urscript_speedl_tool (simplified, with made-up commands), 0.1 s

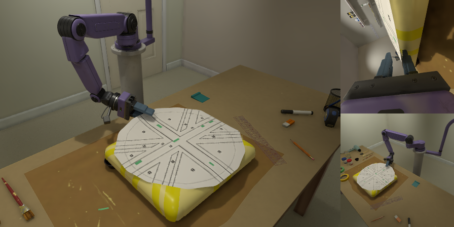R -72 516 782, 92 24 -30, -17 96 22, 28. Camera 607, 0 54 84, 100 -1 0

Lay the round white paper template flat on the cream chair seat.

speedl(in_tool([0.002, 0.028, -0.111, 0.07, -0.02, 0.02]), a=5)
rq_move(160)
